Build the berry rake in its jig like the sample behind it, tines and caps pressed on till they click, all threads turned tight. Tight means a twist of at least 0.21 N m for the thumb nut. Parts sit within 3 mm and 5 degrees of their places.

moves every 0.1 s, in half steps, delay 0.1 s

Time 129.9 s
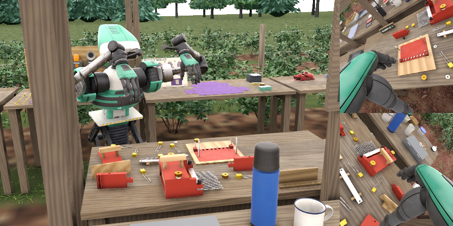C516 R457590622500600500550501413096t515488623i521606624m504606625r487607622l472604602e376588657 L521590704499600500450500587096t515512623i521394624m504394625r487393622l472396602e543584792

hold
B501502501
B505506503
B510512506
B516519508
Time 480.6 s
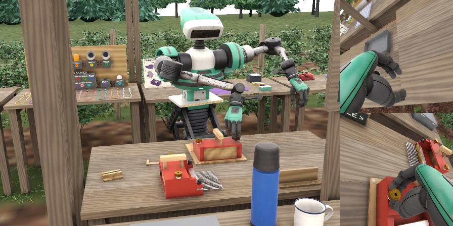C516 R573644636500600500464500407016t512532623i525561625m505564626r490543556l478541551e501571671 L666626705500600500455500589032t515477624i524430626m506430625r490460566l479461559e660561811

R500500502500522500500
R500500502500516500500
Rt514531486
hold
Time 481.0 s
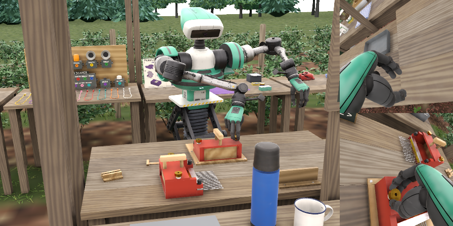C516 R573644636500600499454499411016t512532623i525561625m505564626r490543556l478541551e504572671 L666626705500600500455500589032t515477624i524430626m506430625r490460566l479461559e660561811

hold
R500498500t507517495i497491497m500490496
Rt499500500i500499500m500499500
Rt499499500i500501500m500501500
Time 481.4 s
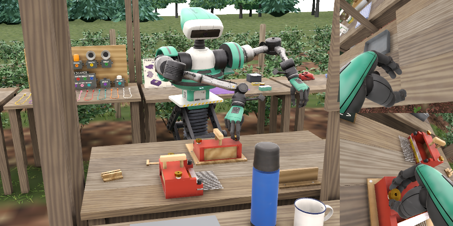C516 R573644636500600499454500411018t512531624i525562625m505565626r490543556l478541551e504572671 L666626705500600500455500589032t515477624i524430626m506430625r490460566l479461559e660561811

Rt500499500i500502500m500501500
Rt501499500i500502500m500502500
Rt501498500i500502500m500502500
R500498500t502493500i499507500m501506499r500500503l500499503
Rt502494500i499508500r500499504
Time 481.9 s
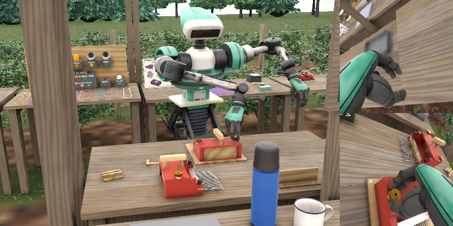C516 R573644636500600499454500411024t512528624i526565625m505568626r490543556l478541551e504572671 L666626705500600500455500589032t515477624i524430626m506430625r490460566l479461559e660561811

Rt502496500i498506500m501502499r500498507l501498506
Ri499501500m501499500
Rr500501504l500500503
R498484500t501493500i500505500m500506500r500500502l500500502
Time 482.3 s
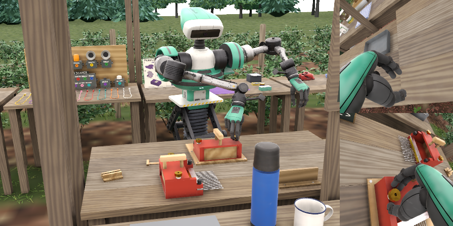C516 R573644636500600499454500411033t514523624i524572625m506571625r490541563l478539557e504572671 L666626705500600500455500589032t515477624i524430626m506430625r490460566l479461559e660561811

R496458501t501488500i500511500m500512500r500500502
R472434500500490500500t501487500i500512500m500513500r500499502
R431426497500472500500l501500501
R393430496500458500500e351450503
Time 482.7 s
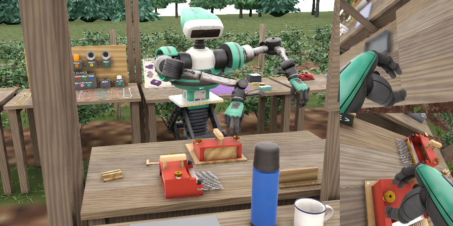C516 R570635636500600499457499409056t515512624i524582625m506582625r490541565l478539558e495566671 L666626705500600500455500589032t515477624i524430626m506430625r490460566l479461559e660561811

R372444496502450500500l501500501
R367454497502448502500
R366458495500446502500
R366462495500448502500
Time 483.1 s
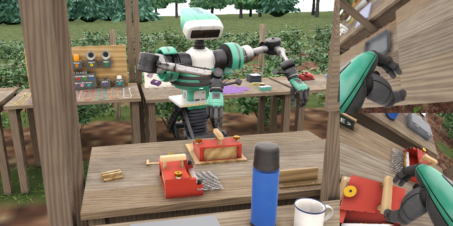C516 R546624635501600500491500400060t515509624i524584625m506584625r490541566l479539559e460562677 L666626705500600500455500589032t515477624i524430626m506430625r490460566l479461559e660561811

R366466495500448502500e349524596
R385486497502456502500
R419514498500468500500
R458530499500482500500
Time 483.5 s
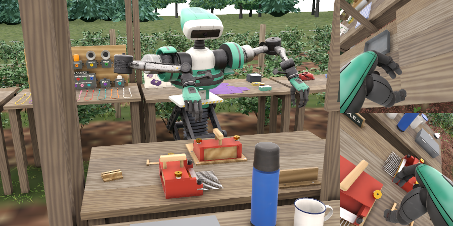C516 R522620635500600500523500403060t515509624i524584625m506584625r490541566l479539559e436568694 L666626705500600500455500589032t515477624i524430626m506430625r490460566l479461559e660561811

R484522498
hold
hold
hold
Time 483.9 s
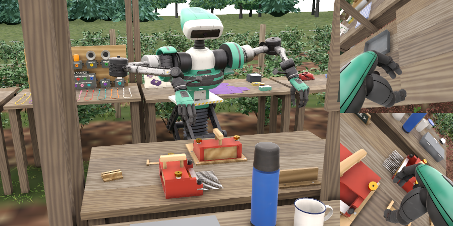C516 R518623634500600500529500404060t515509624i524584625m506584625r490541566l479539559e434569696 L666626705500600500455500589032t515477624i524430626m506430625r490460566l479461559e660561811

hold
hold
hold
hold
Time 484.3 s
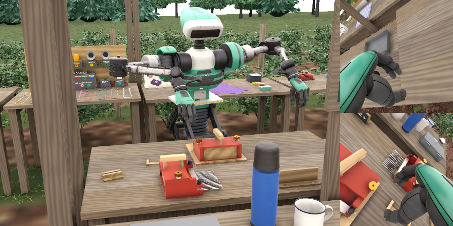C516 R518623634500600500528500404060t515509624i524584625m506584625r490541566l479539559e434569696 L666626705500600500455500589032t515477624i524430626m506430625r490460566l479461559e660561811

hold
hold
hold
hold
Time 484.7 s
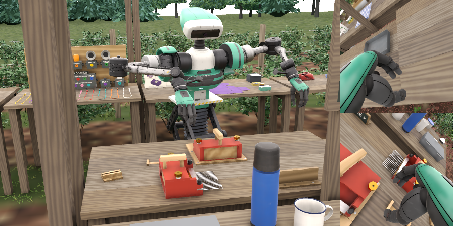C516 R518623634500600500528500404060t515509624i524584625m506584625r490541566l479539559e434569696 L666626705500600500455500589032t515477624i524430626m506430625r490460566l479461559e660561811

hold
hold
hold
hold
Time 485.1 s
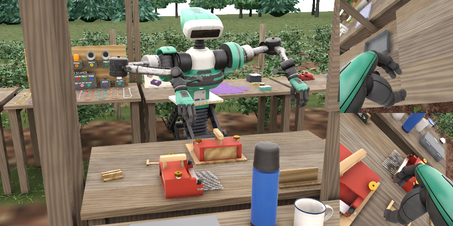C516 R518623634500600500528500404060t515509624i524584625m506584625r490541566l479539559e434569696 L666626705500600500455500589032t515477624i524430626m506430625r490460566l479461559e660561811

done
